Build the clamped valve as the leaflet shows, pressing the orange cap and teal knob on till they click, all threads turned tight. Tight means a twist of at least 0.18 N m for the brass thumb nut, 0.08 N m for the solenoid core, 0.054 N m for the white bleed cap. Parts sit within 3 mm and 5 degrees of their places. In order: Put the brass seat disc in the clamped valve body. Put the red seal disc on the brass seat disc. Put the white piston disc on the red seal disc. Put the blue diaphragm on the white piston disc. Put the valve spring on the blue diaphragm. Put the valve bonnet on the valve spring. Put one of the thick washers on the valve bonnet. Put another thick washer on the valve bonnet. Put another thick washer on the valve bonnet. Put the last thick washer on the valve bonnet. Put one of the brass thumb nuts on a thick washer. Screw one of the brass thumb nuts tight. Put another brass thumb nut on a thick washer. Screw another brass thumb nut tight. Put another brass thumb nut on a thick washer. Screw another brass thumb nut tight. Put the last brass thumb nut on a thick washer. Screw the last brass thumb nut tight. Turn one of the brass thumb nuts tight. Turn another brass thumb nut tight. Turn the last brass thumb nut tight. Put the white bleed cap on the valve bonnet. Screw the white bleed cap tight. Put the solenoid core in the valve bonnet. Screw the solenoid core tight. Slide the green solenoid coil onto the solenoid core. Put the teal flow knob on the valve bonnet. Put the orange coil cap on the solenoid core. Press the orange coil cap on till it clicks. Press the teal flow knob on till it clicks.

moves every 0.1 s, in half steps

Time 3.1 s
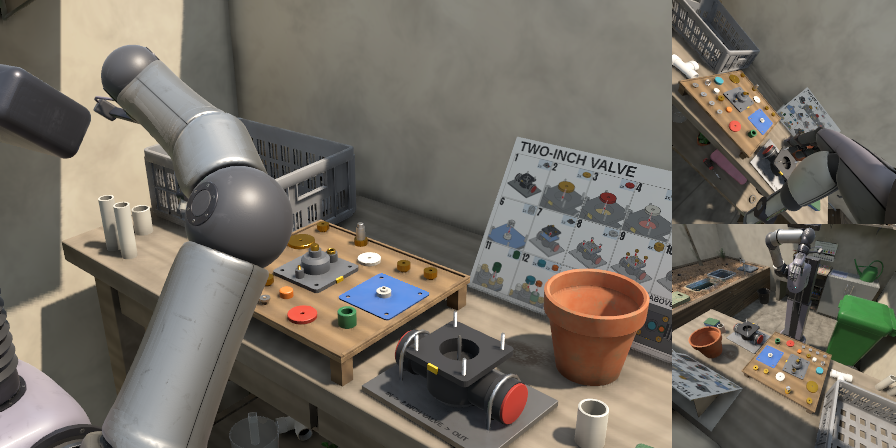C525 R458598484500600500572500570080t513490603i518589604m503590605r489590602e477570402

R498500500
B501502499
B504507498
B508515496
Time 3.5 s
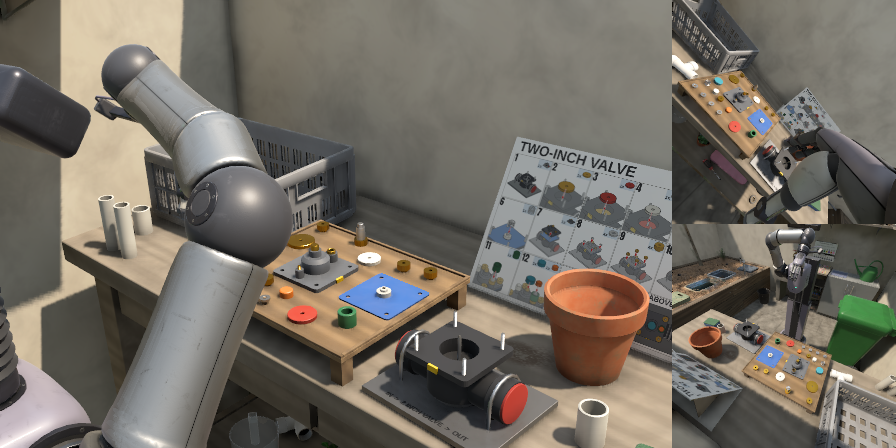C525 R458598485500600500572500569080t513490603i518589604m503590605r489590602e477570403

R498500506 B513522494
B517530492
B521536490
B524542489
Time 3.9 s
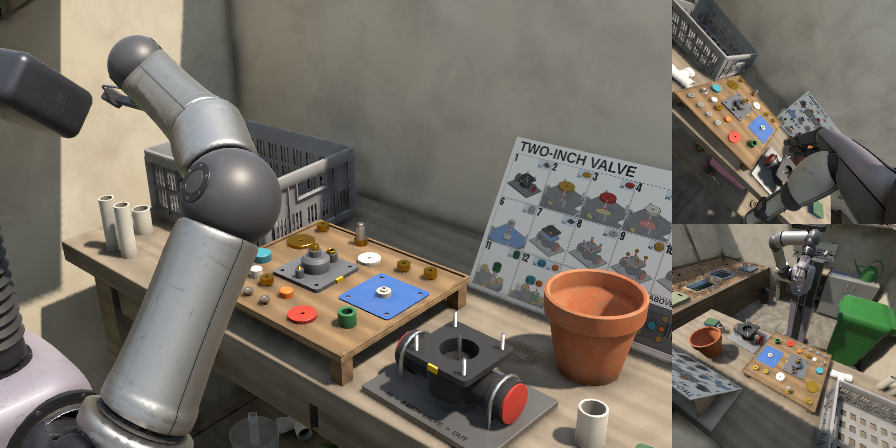C525 R457598499500600500574500568080t513490603i518589604m503590605r489590602e474570414

B528547487
B531552486
B533556484
B534560484
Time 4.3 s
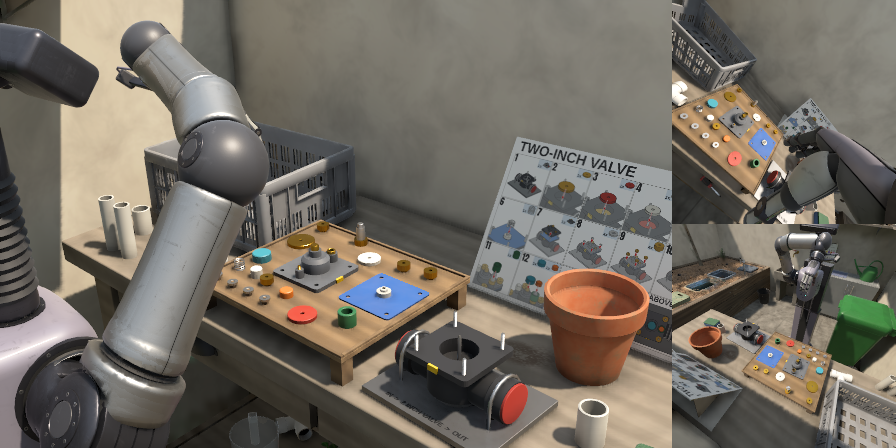C525 R456598521500600500577500564080t513490603i518589604m503590605r489590602e469570435

B536562483
B537563483
B538563482
B537563482
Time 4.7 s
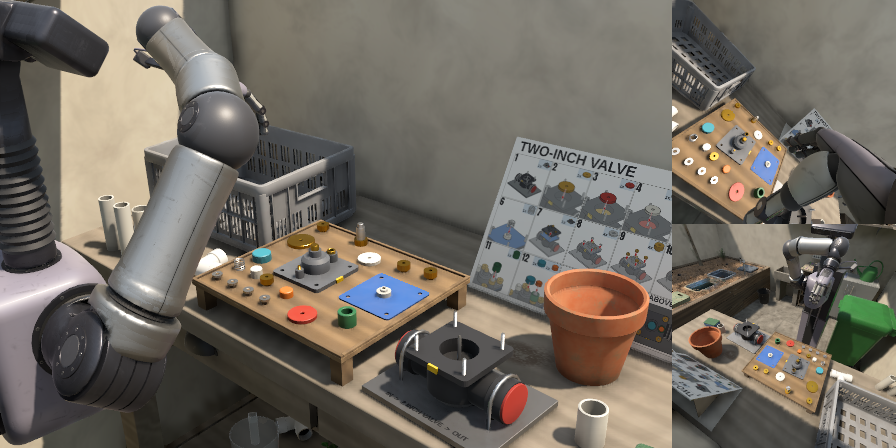C525 R455598549500600500580500560080t513490603i518589604m503590605r489590602e465570462

B536562483
B535560484
B534557484
B531554485
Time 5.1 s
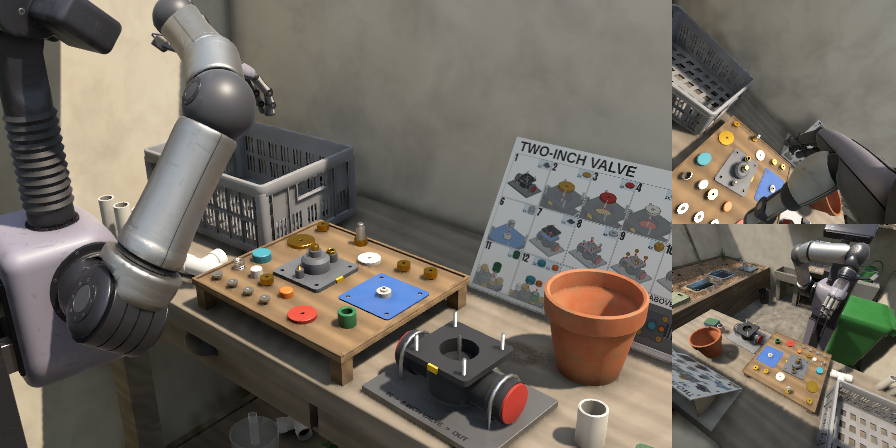C525 R456599574500600500582500557080t513490603i518589604m503590605r489590602e462570487

B528549486
B525544488
B522537490
B518531492
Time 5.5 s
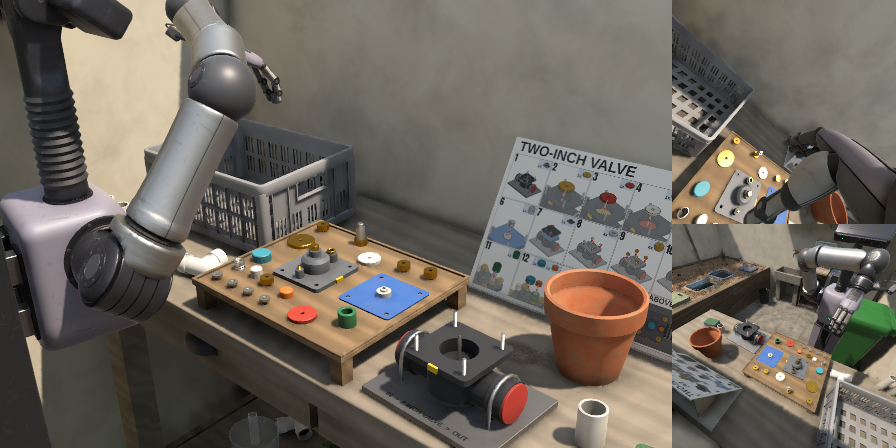C525 R458599593500600500584500554080t513490603i518589604m503590605r489590602e460570506

B514524493
B510517495
B505510497
hold
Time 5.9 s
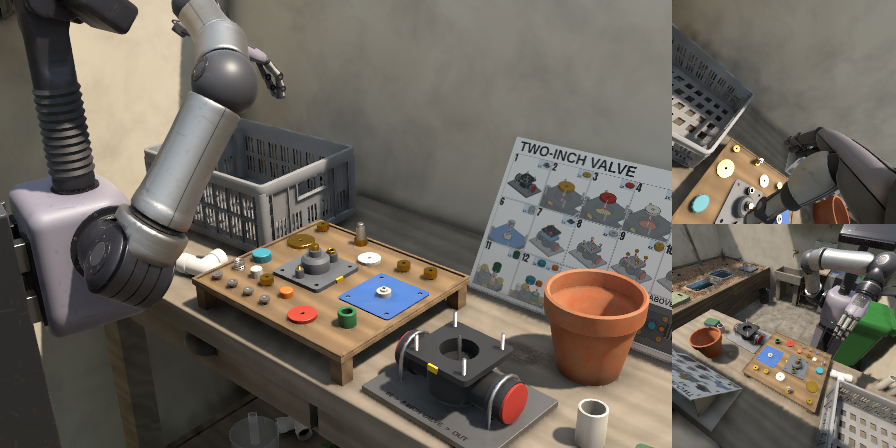C525 R458599599500600500585500553080t513490603i518589604m503590605r489590602e460570514

hold
hold
hold
hold
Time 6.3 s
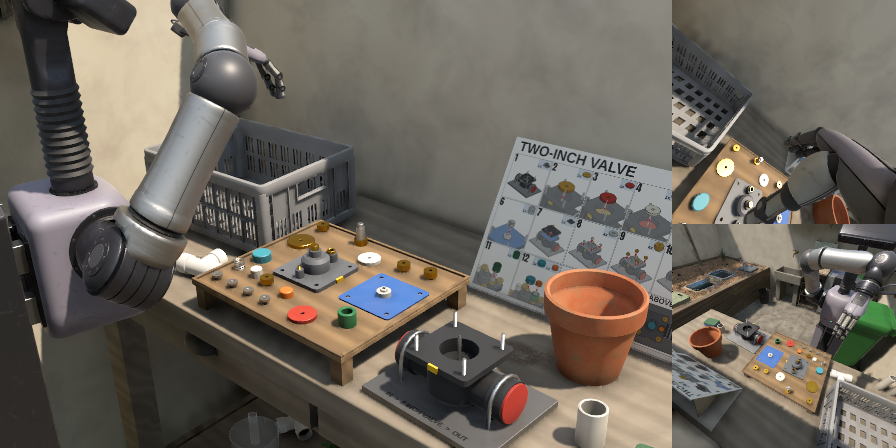C525 R458598598500600500585500553080t513490603i518589604m503590605r489590602e459570514

hold
hold
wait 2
Ri498500500m500490501r500495501
Ri497500500m500463490r500472498
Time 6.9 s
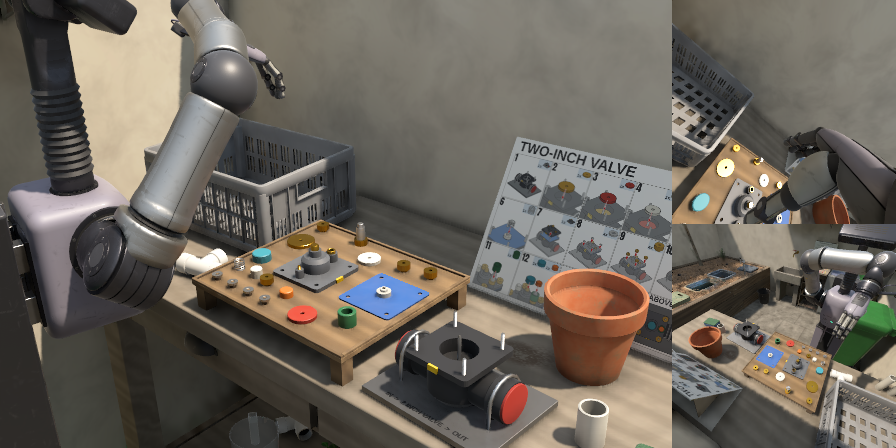C525 R458598598500600500585500553080t513490603i517589604m503588606r489589602e459570514

Ri496500500m501450470r501448478
Ri497500500m502462462r502453460
Rm502482470r501474458
Ri499500500m501496486r501493476
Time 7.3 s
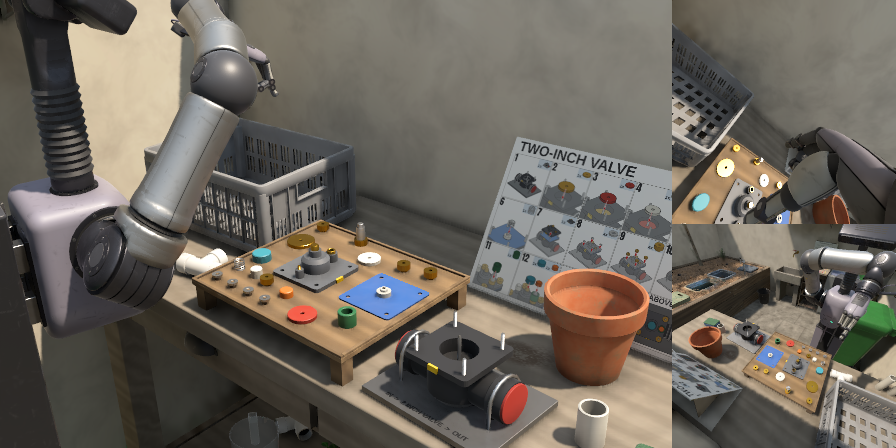C525 R458598598500600500585500553061t513490603i513589604m505538570r491535567e459570514

Rm500498494
Rm500500496r500500495
R502508502500496500500t500503501i500497501m500500497
R508526508500490500500t500508502i500492502m500500497r500500497
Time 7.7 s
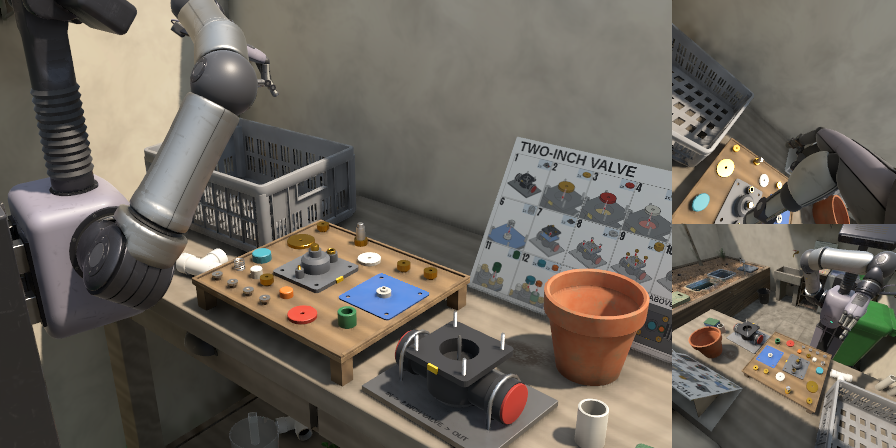C525 R458599598500600500585500553060t513490603i513588604m505537563r491534556e460570514

R517550515500482500500t500504501i500497501m500500499
R527576524500472500500t500501500
R534596528500464500500t500499500i500501500
R536610530500460500500
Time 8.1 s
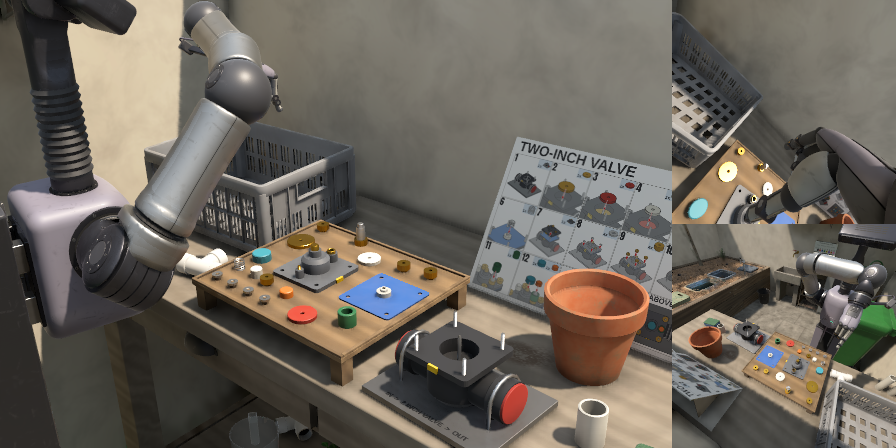C525 R462608601500600500578500563054t513494604i513585605m505537562r492534555e465574514

R538614532502458500500t500504501i500497501
R534610532502460500500t500516502i500485502m500500499r500500499
R532604530502462500500t500504500i500496500m500500501r500500501
R530596526502464498500t500512501i500489501m500500499r500500499
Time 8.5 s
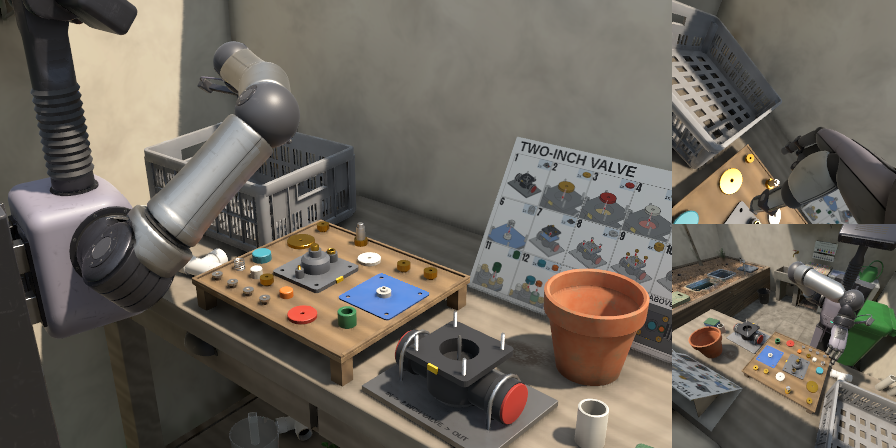C525 R468626606500600500562500578040t513503606i513575607m505537562r492534555e474583515

R529588524500468498500t500494498i500506498m500500501r500500501
R525578522500470498500t500504500i500495500m500500499r500500499
R521570519500474500500t501515499i501484499m500500498r500500498
R519562517502478500500t500501500i500498500m500499500r500501500
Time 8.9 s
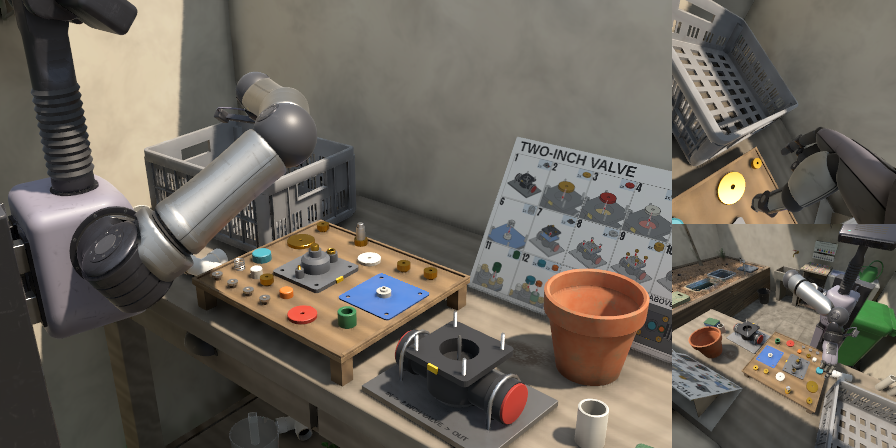C525 R472639610501600500548500588034t513507606i513570606m505537561r492534554e479591516

R515552515502482500500t499494499i499508499m500500501r500500501
R511544511500486500500t499489499i499513499
R508534506
R504526504500494500500
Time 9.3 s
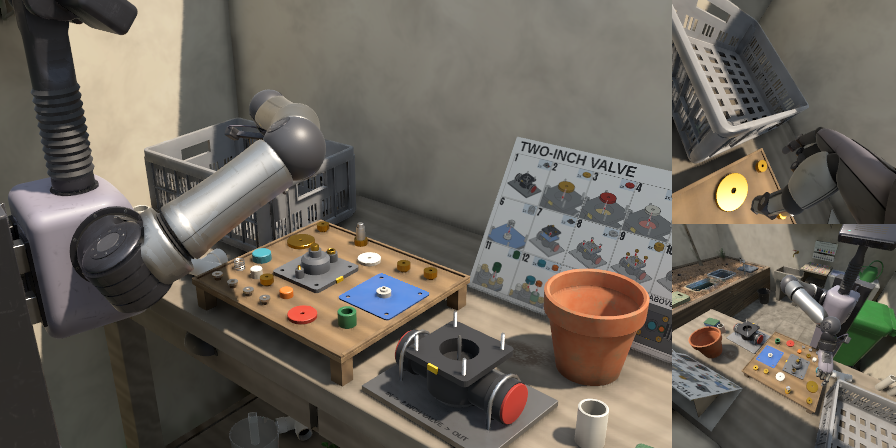C525 R474646612500600501540499591042t512502605i513578606m505537562r492534555e482595517

R500518502
hold
R498504500
hold
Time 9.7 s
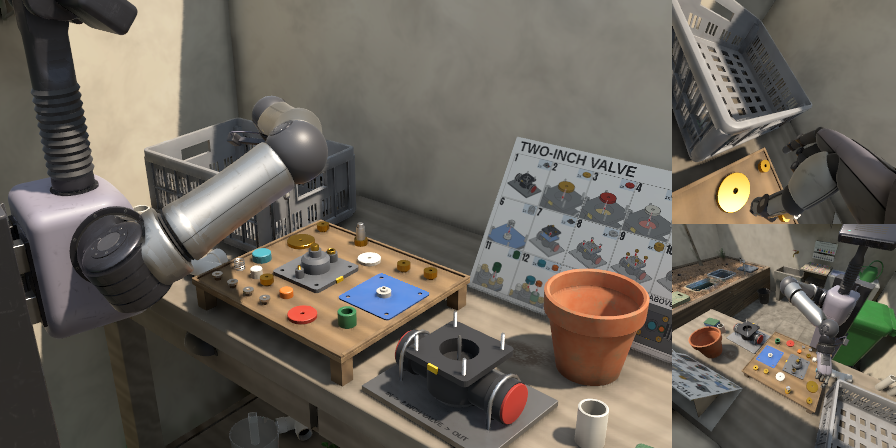C525 R475649612500600501539499592044t512501605i513578605m505537562r492534555e482597517

hold
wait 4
R496496500
hold
hold
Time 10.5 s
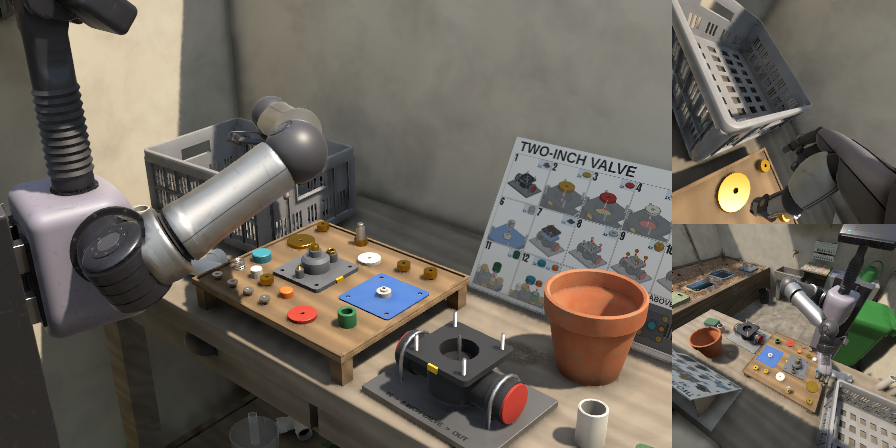C525 R474649612500600501539499592044t512501605i513578605m505537562r492534555e482596517

hold
hold
R500518498
R502538496
R502556492
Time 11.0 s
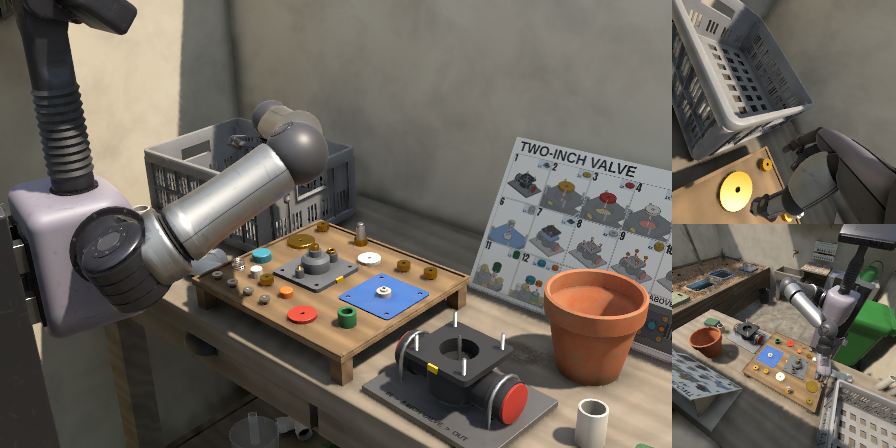C525 R475652612500600501539499592044t512501605i513578605m505537562r492534555e482597517

R502562492
R502560492
R502554492
R500544494
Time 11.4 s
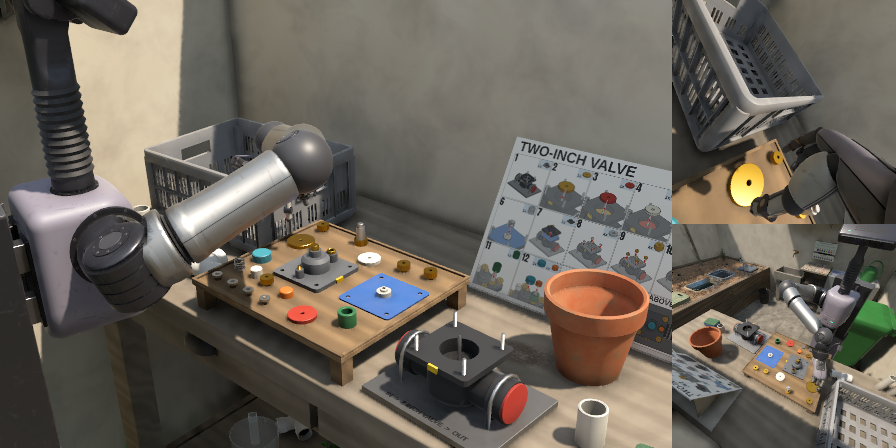C525 R475660611500600501539499592044t512501605i513578605m505537562r492534555e484600517

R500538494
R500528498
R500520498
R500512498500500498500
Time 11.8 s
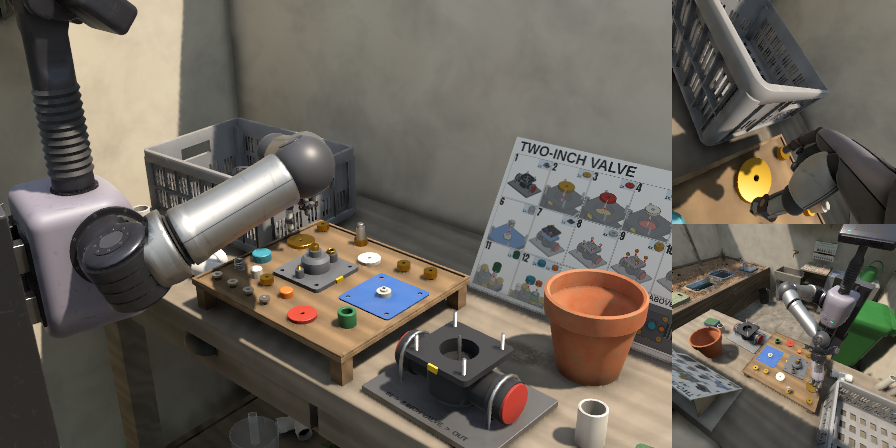C525 R476665610500600501539499592044t512501605i513578605m505537562r492534555e485602517

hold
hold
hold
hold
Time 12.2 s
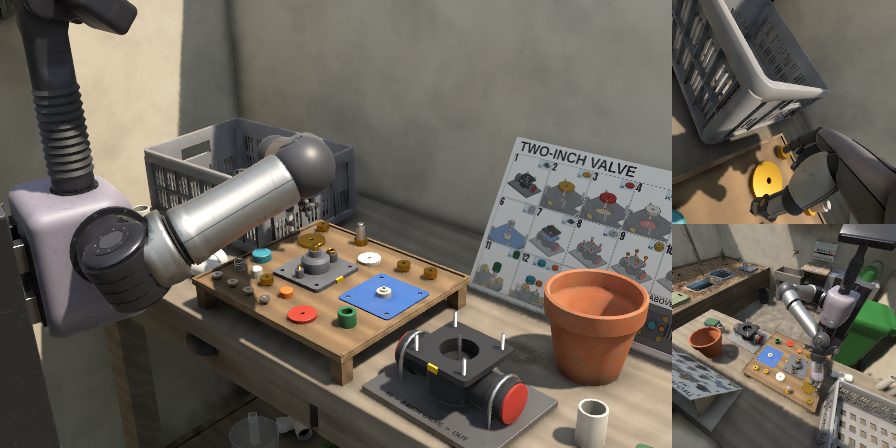C525 R476666610501600501539499592044t512501605i513578605m505537562r492534555e485603517

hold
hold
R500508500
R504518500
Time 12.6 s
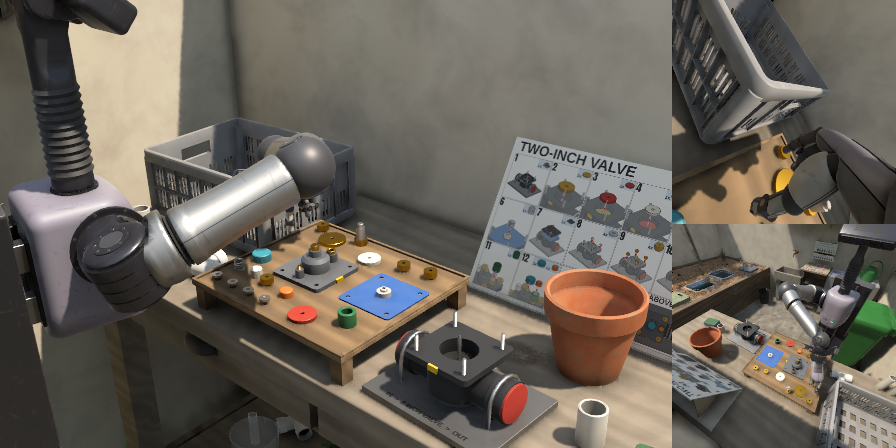C525 R476666610501600501539499592044t512501605i513578605m505537562r492534555e485603517

R508528500
R510534503
R510534501
R506534500
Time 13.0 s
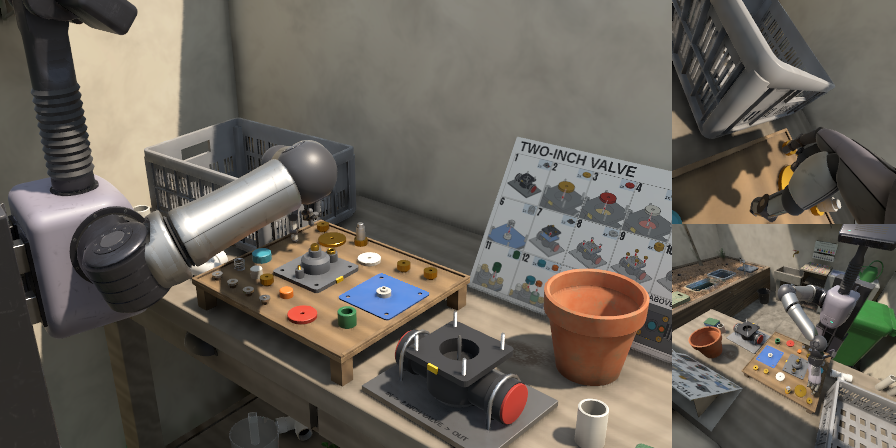C525 R478672610501600501539499592044t512501605i513578605m505537562r492534555e485605518

R504530500
R500526500
R498522500
R498518500
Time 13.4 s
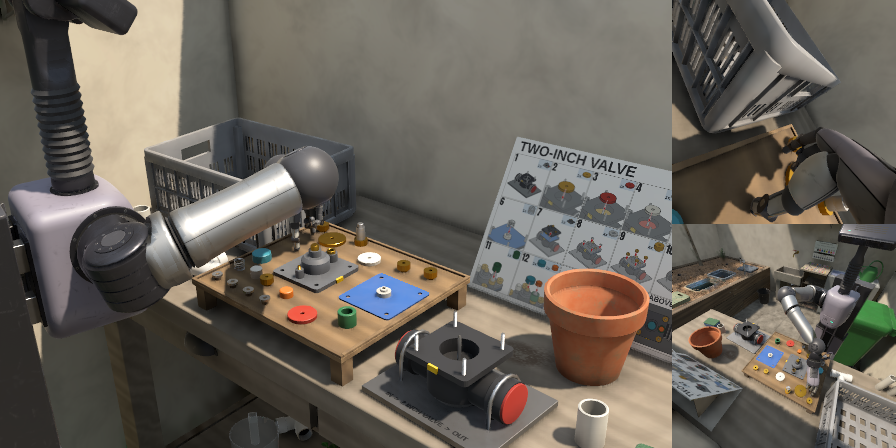C525 R478676610501600501539499592044t512501605i513578605m505537562r492534555e486607519

R498514500
R498510500
hold
Rt500504500i500496500
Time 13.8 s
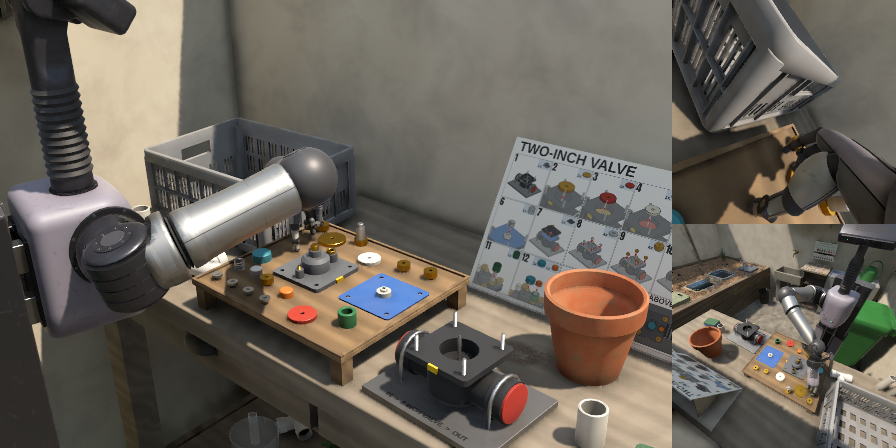C525 R478676610501600501539499592044t512500604i513578605m505537562r492534555e486608519

Rt500505500
R498510500502500500500i500496500
Rt501506500i500495500
Ri500495500
Ri500495500
Rt501507501i500494500
hold
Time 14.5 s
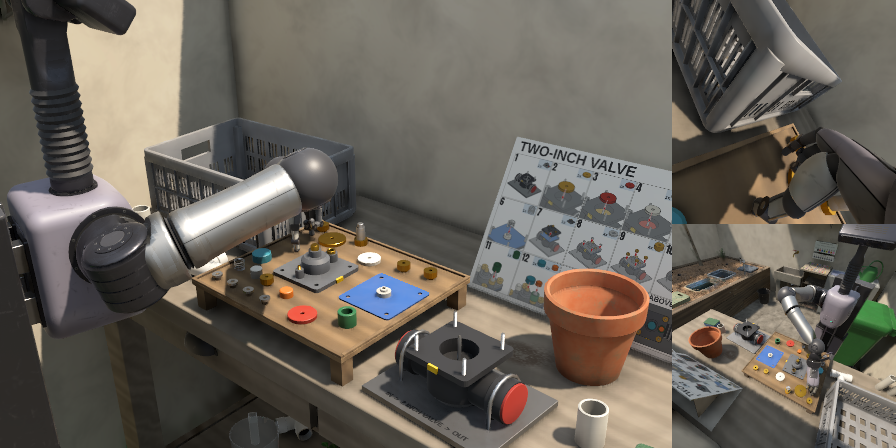C525 R478676610500600501539499592041t512501604i512573605m505537562r492534555e486608519

Ri500494500
Ri500494500
Rt501506500
Rt501501500i501494500
hold
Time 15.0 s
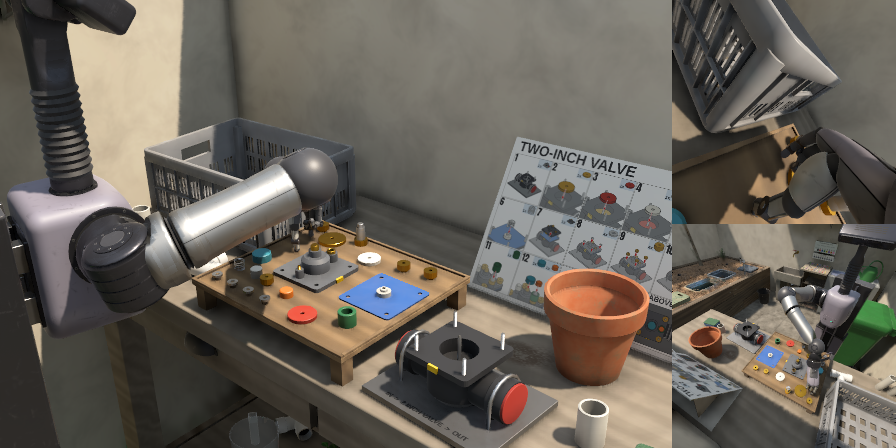C525 R478676610500600502539498592040t512500604i512569605m505537562r492534555e486608519

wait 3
Ri501498500
Rt501507501i501495500
Rt501512501i501491500m500500498r500500498
Rt501515501i501487499m500500497
Rt501515500r500500497
Rt501515500i501490499m500500497
